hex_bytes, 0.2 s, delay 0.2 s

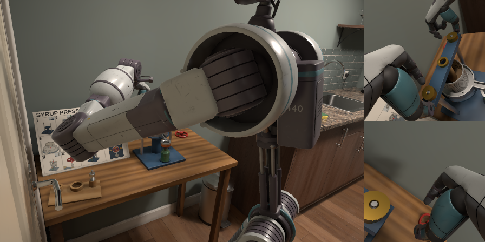R 15 500 1384, 0 100 1, -60 -1 80, 31, tips 21 22 153, 22 94 154, 8 54 93. L -169 420 1187, -1 100 1, -20 1 -98, 26, tips 22 -26 153, 22 -90 154, 9 -54 93. Base. Camera 705, 3 37 93, 100 -8 0

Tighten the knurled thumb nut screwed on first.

800800800800800800BC380080080080080080080080080080480B8037F980665BC68800800800800800800800800800800800800
